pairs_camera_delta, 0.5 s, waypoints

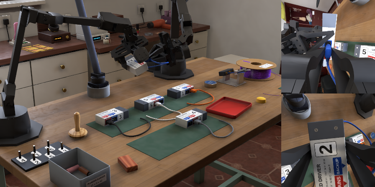R -35 -117 1567, 9 65 76, 83 -47 30, 55. L 35 -140 1565, -82 47 -33, 25 81 53, 11. Camera 606, 0 -94 -35

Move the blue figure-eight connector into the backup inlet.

R: position x=+0 y=+0 z=+0 rotation rx=+0.0 ry=+0.1 rz=+0.2 grip=-10 | L: position x=-7 y=+4 z=-3 rotation rx=+0.3 ry=+0.8 rz=+0.4 grip=-10
